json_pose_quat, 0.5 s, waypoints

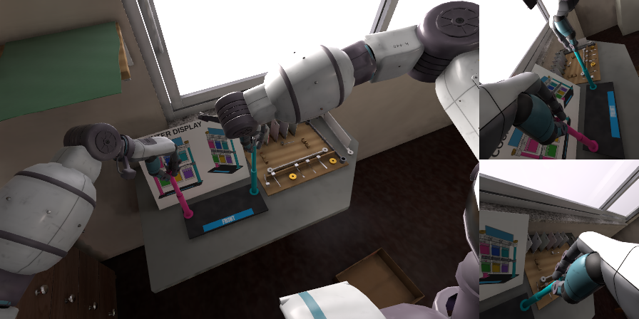R 654 158 289, 0 -1 -100, 77 -64 1, 2, tips 22 46 152, 30 67 153, 5 71 155. L 608 428 287, 0 0 -100, -65 76 -1, 3, tips 24 -45 152, 30 -67 154, 6 -69 154. Base. Camera 132 279 865, 63 -9 -77, -21 -98 -5
{"right": {"position": [0.654, 0.158, 0.289], "rotation": [0.004, 0.904, 0.427, -0.003], "gripper": 0.002, "thumb": [0.022, 0.046, 0.152], "index": [0.030, 0.067, 0.153], "middle": [0.005, 0.071, 0.155]}, "left": {"position": [0.608, 0.428, 0.287], "rotation": [0.001, -0.345, 0.939, -0.003], "gripper": 0.003, "thumb": [0.024, -0.045, 0.152], "index": [0.030, -0.067, 0.154], "middle": [0.006, -0.069, 0.154]}, "base": [0.000, 0.000, 0.000]}

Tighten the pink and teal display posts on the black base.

{"right": {"position": [0.653, 0.156, 0.288], "rotation": [0.000, 0.881, 0.473, -0.004], "gripper": 0.007, "thumb": [0.022, 0.043, 0.153], "index": [0.030, 0.069, 0.152], "middle": [0.005, 0.072, 0.155]}, "left": {"position": [0.611, 0.429, 0.288], "rotation": [0.001, -0.394, 0.919, -0.002], "gripper": 0.007, "thumb": [0.023, -0.042, 0.152], "index": [0.029, -0.070, 0.154], "middle": [0.005, -0.071, 0.155]}}
